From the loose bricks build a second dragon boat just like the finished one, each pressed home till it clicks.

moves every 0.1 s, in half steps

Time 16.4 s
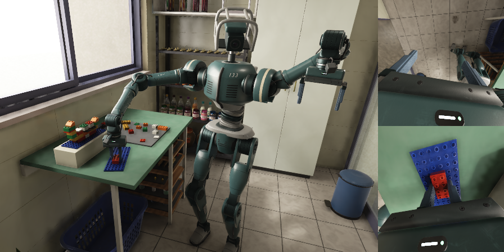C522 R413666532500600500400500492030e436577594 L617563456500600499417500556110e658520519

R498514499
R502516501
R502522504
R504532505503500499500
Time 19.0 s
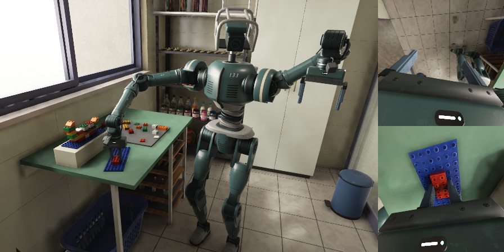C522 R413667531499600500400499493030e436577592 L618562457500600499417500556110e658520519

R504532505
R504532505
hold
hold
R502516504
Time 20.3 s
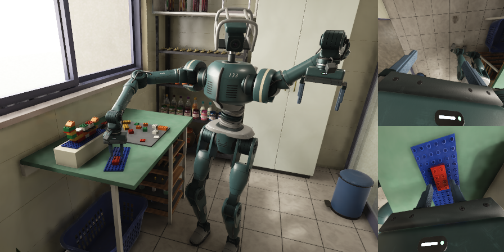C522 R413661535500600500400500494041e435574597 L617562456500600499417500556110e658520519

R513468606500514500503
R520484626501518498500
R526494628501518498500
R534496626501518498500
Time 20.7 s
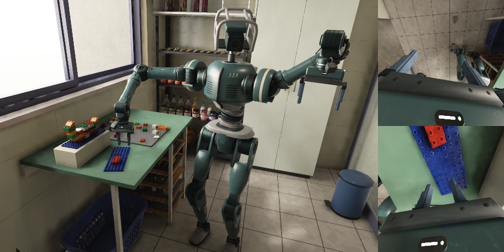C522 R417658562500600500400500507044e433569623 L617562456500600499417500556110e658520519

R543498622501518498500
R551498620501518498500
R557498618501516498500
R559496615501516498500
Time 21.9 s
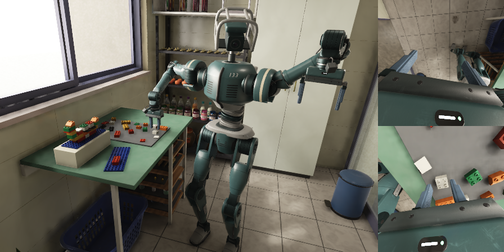C522 R451661627500600500408500540044e480570686 L617562456500600499417500556110e658520519

R504508509
hold
R500500500
R500504500
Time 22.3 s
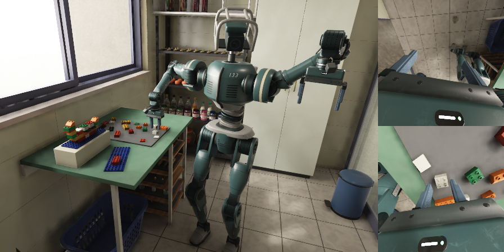C522 R451661627500600500408500540044e481570686 L617563456500600499417500556110e658520519

R499514502500502500500
R496524502500504500500
R496530502
R499530502
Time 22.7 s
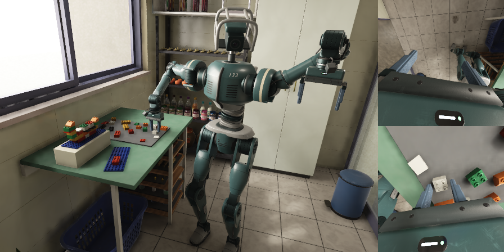C522 R451665628500600500409500542044e479571685 L617562456500600499417500556110e658520519

R500518500
hold
hold
R500500500500502500476
hold
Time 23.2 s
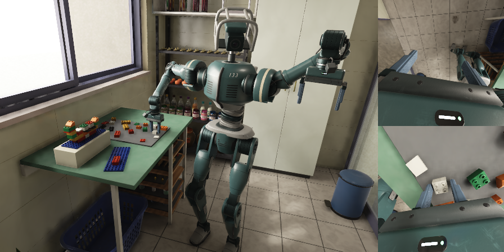C522 R451668628500600500409500542043e477571684 L617563456500600499417500556110e658520519

hold
hold
hold
hold
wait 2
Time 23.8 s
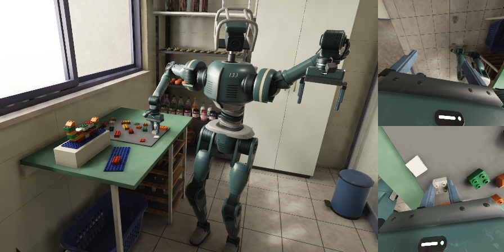C522 R451668628500600500409500542030e477571684 L617563456500600499417500556110e658520519

R495476485500496500500e502502501
R485452467500494500500
R468456434500488500500
R454472402501482498500e399510439
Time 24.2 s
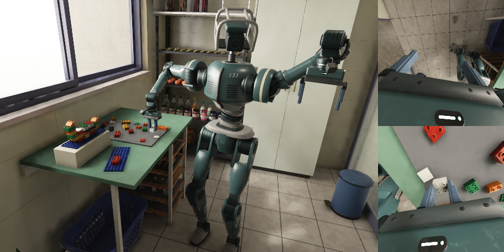C522 R446660618500600500407500536030e473571682 L618562457500600499417500556110e658520519

R444486384503480499500
R441492380502480501500
R445494383499480502500
R445494383497480501500
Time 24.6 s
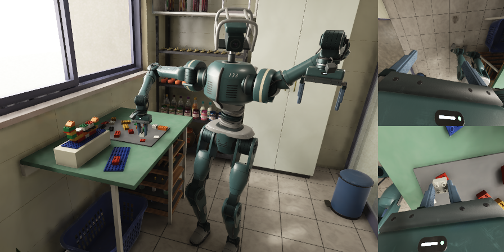C522 R434658592500600500402500522030e449571661 L617562456500600499417500556110e658520519

R443494382499480502500
R443496382499480502500
R443496382500480500500
R443494382500478500500
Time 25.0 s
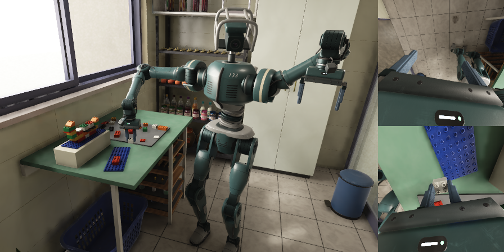C522 R422657567501600501400501507030e436570636 L617562456500600499417500556110e658520519

R444496380499478502500e475494375
R447504386499480502500
R456516410499484502500
R471528443499490502500
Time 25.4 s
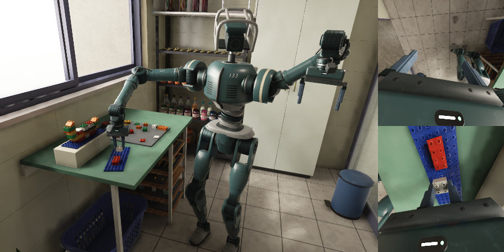C522 R413659545501600501400501494030e433571610 L617563456500600499417500556110e658520519

R485522475
R494512491
hold
hold
R501500503
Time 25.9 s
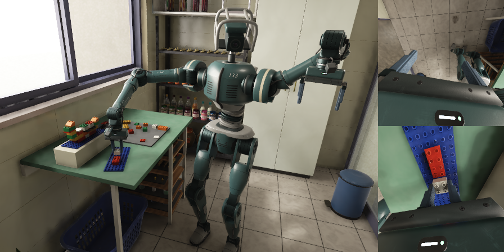C522 R412661543500600500400500493030e433573606 L617562456500600499417500556110e658520519

hold
hold
R499504502500498500500
R498510503
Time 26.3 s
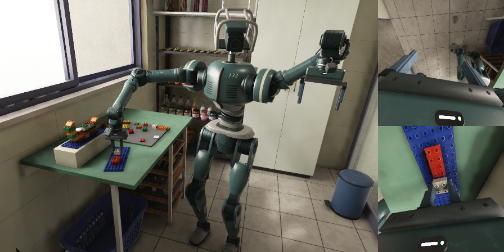C522 R412661543500600500400500492030e433573606 L617563456500600499417500556110e658520519

R499514502
R500514500
R501518498
R501520498
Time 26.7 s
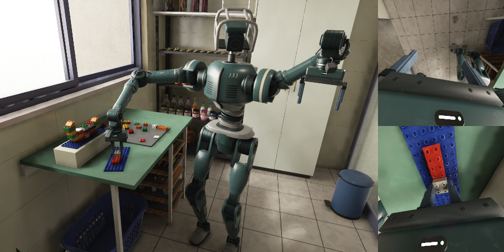C522 R412664543500600500400500492030e433574605 L617563456500600499417500556110e658520519

R501518498
R501514498
R500512500
R502516501
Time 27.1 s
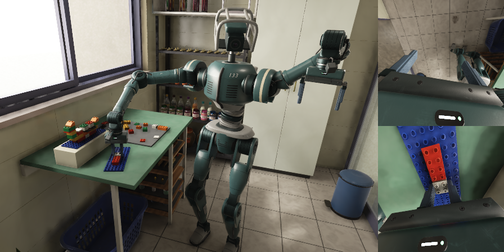C522 R412667543500600500400500492030e433576604 L618562457500600499417500556110e658520519

R502522501
R502526504
hold
R502526504503500499500
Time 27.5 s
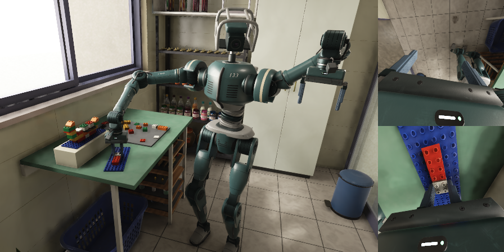C522 R412667543500600499400500492030e433576605 L618563457499600499417500556110e658520519

hold
hold
R501512503
R501500503
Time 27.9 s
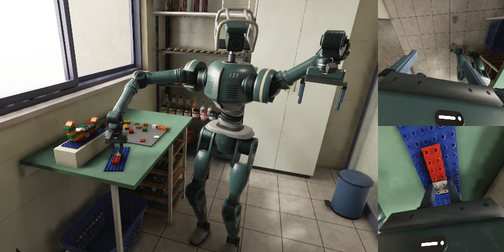C522 R412667543500600499400500492030e433576605 L618563457500600499417500556110e658521519

R499496502
R500496500
hold
hold
hold
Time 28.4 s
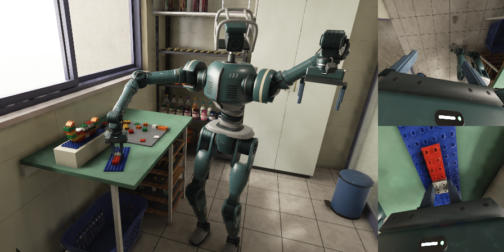C522 R412666543500600500400500492030e433576605 L617562456500600499417500556110e658520519

R501500498
hold
R501506498
R500510500
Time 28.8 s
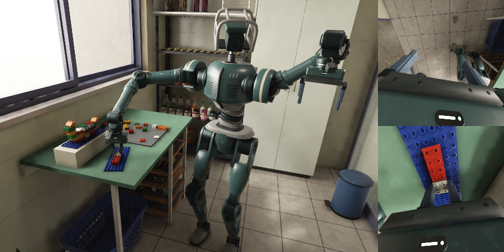C522 R412667543500600500400500492030e433576604 L617562456500600499417500556110e658520519

R500512500
R500512500
R501518503
R501522503
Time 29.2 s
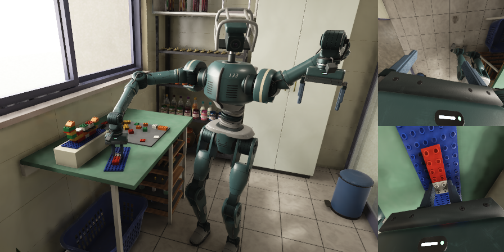C522 R412668543500600500400500492030e434576604 L618562457500600499417500556110e658520519

R501518503
hold
hold
R501510503
R499502502500500500511
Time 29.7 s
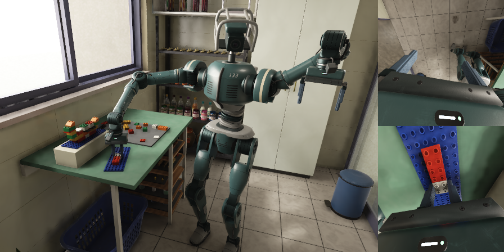C522 R412668543500600500400500492030e434577604 L618563457500600499417500556110e658520519

R499500502
hold
hold
R500496500
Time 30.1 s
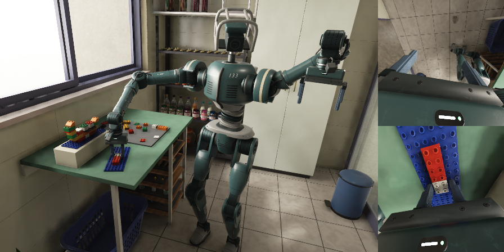C522 R412668543500600500400500492041e433576604 L617562456500600499417500556110e658520519

R501474505
R502454520
R506452555
R510466592e499470598
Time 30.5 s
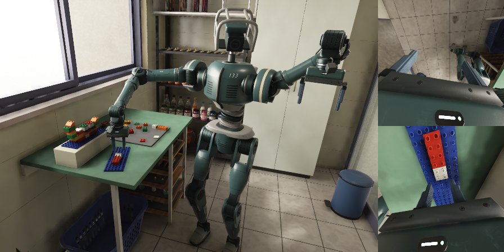C522 R413659551500600500400500492041e433572612 L617563456500600499417500556110e658520519

R511480614500498500500
R510490618501498498503
R508498619501498498500
R500496617
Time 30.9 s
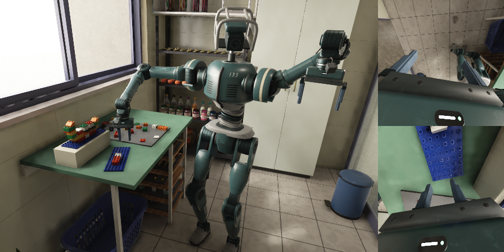C522 R414657576500600500400500491044e436569637 L617563456500600499417500556110e658520519

R491496616
R478496613500498500500
R459498606
R438498598e528506543
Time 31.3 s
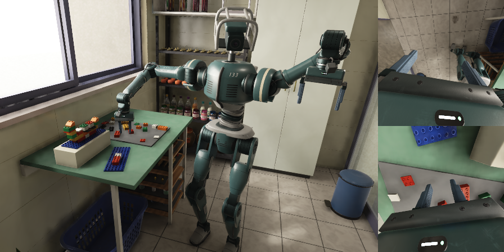C522 R407657600500600499401500490044e444570655 L617562457500600499417500556110e658520519

R422502583503498499500e512506514
R415506570
R431518549
R455526531
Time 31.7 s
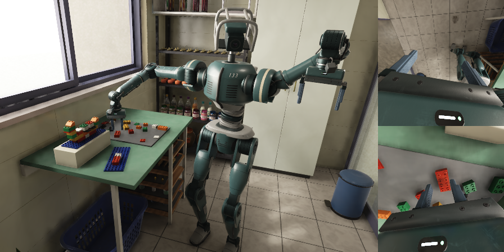C522 R392659613501600500401501489044e445571656 L617562456500600499417500556110e658520519

R479520515
hold
R498500499499500502500
hold
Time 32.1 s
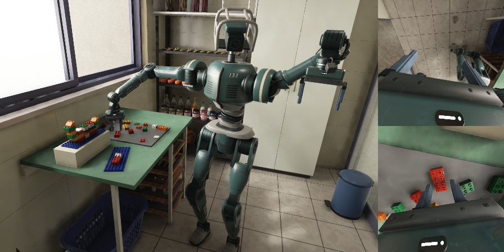C522 R390661614500600500401500489044e443571654 L617562456500600499417500556110e658520519

R501502498
R505514496
R508526495
R507530497500502500500
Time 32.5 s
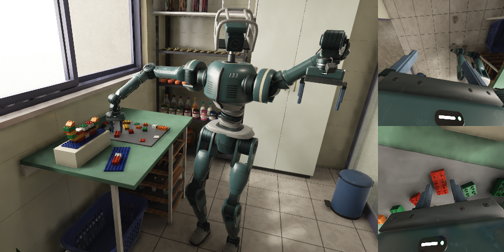C522 R392664614500600500401500489044e443571653 L617563456500600499417500556110e658520519

R503528499
R500518500
hold
hold
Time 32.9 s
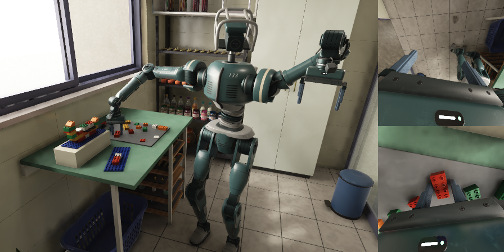C522 R392668614500600500401500490044e442571651 L617563456500600499417500556110e658520519

R500500500500500500476
hold
R500502500
hold
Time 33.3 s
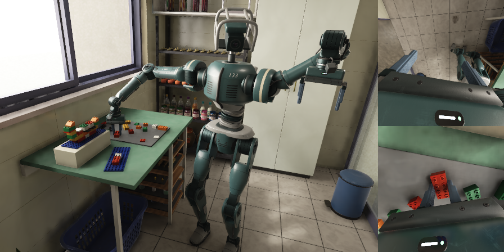C522 R392668613500600500401500490030e442572651 L617563456500600499417500556110e658520519

hold
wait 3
R500474500
R506450494
R528440470
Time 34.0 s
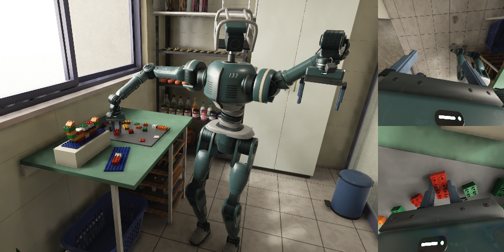C522 R392664613500600500401500490030e443571654 L617563456500600499417500556110e658520519

R551450442
R563470419
R561490406501502498500
R549500396
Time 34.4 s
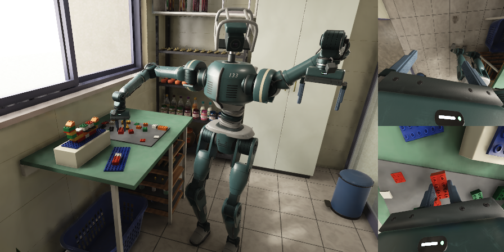C522 R404655598499600500400499490030e443570654 L617563456500600499417500556110e658520519

R534502390
R523502385498502499500e461496418
R514502384
R508504386
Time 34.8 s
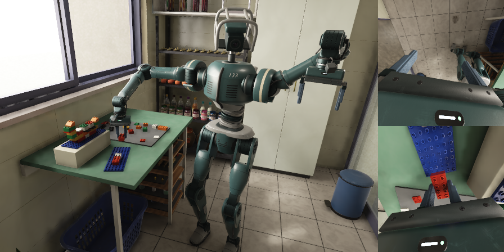C522 R409655574500600500400500492030e436570636 L617562456500600499417500556110e658520519

R508512390
R506522417499502502500
R503526448
R501522479
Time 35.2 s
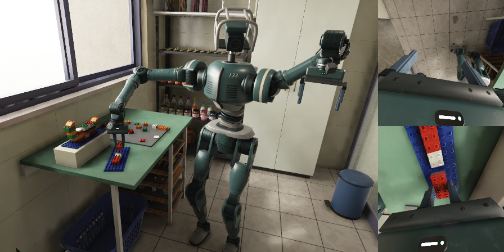C522 R411660556500600500400500493030e433572619 L617563456500600499417500556110e658520519

R499510495
R500504500
hold
hold
hold
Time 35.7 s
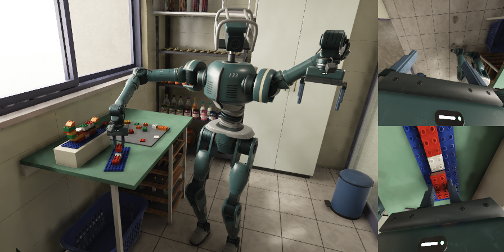C522 R411661555500600500400500493030e433573618 L617563456500600499417500556110e658520519

R498506503
R498512503
R501514503
R500514500500498500500
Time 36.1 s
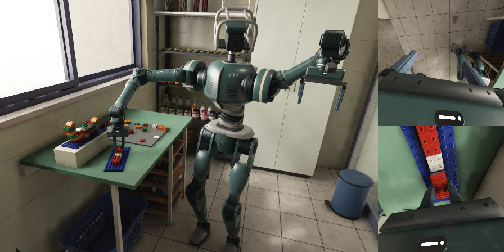C522 R411663555500600500400500493030e433574618 L617563456500600499417500556110e658520519

R501516498
R499518497
R499518497
R500514500
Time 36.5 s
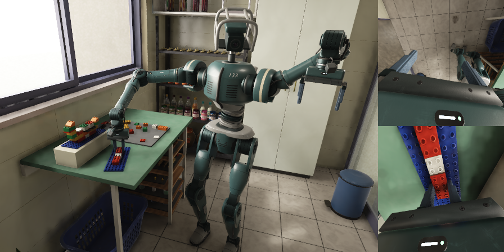C522 R411667555500600500400500492030e433575616 L617563456500600499417500556110e658520519

R502514501
R501518503
R502528504501500498500
R503536507
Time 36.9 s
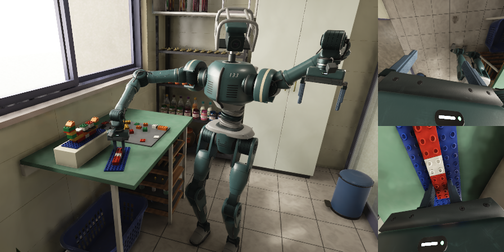C522 R411668555500600499400500492030e433576616 L618563457499600499417500556110e658520519

R503532507504500498500
hold
hold
R502516504503500499500
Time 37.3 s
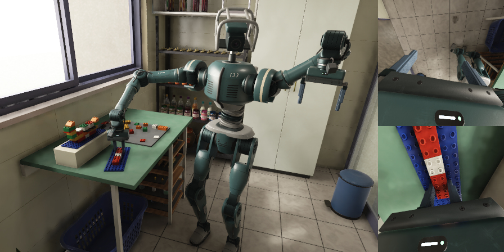C522 R411668555500600499400500492030e433576615 L618563457499600499417500556110e658520519

R501502503502500501511
R500500500
R500498500
hold
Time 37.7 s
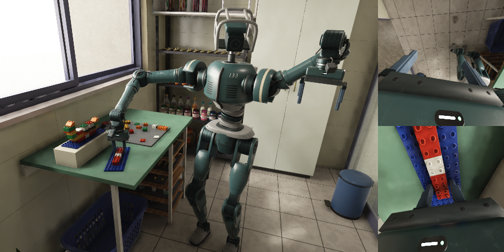C522 R411668555499600500400499492041e433576616 L617562456500600499417500556110e658520519

R499494502
R498472511e500478516
R495448527500496500500e499470537
R490450567499492497500
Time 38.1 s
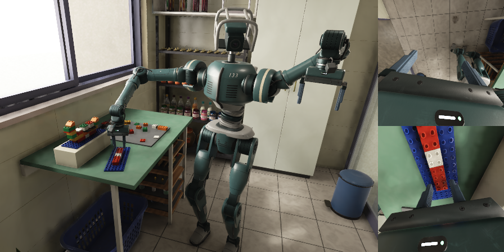C522 R410661559499600500401499490041e433572620 L617563456500600499417500556110e658520519

R486468608501488498500
R482482627500486500500
R482492630500486500500
R482496630501486498500
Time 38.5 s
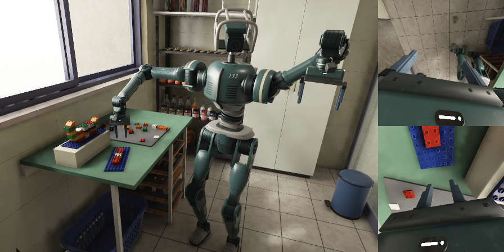C522 R406657586500600500402500480041e438571643 L617562457500600499417500556110e657521519

R481498629501484498500
R480498630500484500500
R480496630500486500503
R481496631500486500500
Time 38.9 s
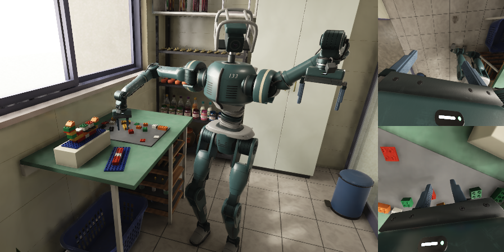C522 R402657610500600500404500471044e448571661 L617562457500600499417500556110e657521519

R481498631500484500500
R481500629500484500500
R481506624500486500500
R485518598502488501500
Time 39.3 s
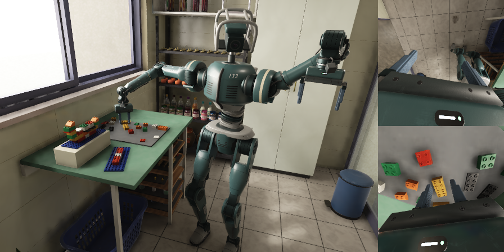C522 R398657641500600500409500460044e458570671 L617562456500600499417500556110e657521519

R490528567502492501500
R493520531
hold
hold
hold
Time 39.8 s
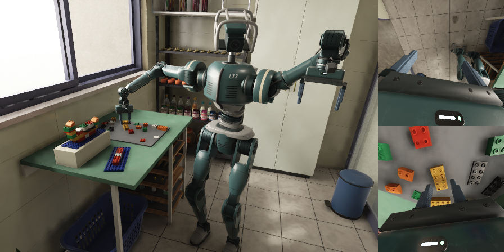C522 R397661647500600500410500457044e458570672 L617563456500600499417500556110e657521519

hold
R502516501500498500500
R502530501
R502534501
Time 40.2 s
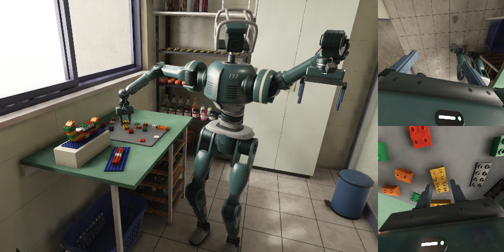C522 R397664647500600500410500457044e457571671 L617563456500600499417500556110e657521519

R500528500
R501518503
hold
hold
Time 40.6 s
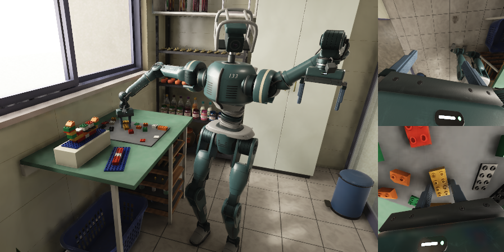C522 R397668647500600500410500456044e455571669 L617562456500600499417500556110e657521519

R498500499500500500476
hold
hold
R501500498
